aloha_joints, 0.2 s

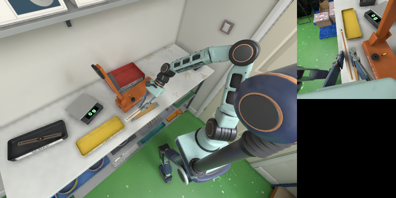R joints 24 27 52 122 29 42 66, 338 303 135, -23 60 -76, 91 42 6, 21. Torso joints 328. Base. Camera -80 453 873, 52 -23 -82, -32 -94 6
[0.424, 0.470, 0.910, 2.126, 0.512, 0.738, 1.150, 0.16, 0.328, 0.000, 0.000, 0.000]

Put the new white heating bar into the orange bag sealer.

[0.494, 0.483, 0.857, 2.079, 0.460, 0.841, 1.096, 0.10, 0.328, 0.000, 0.000, 0.000]
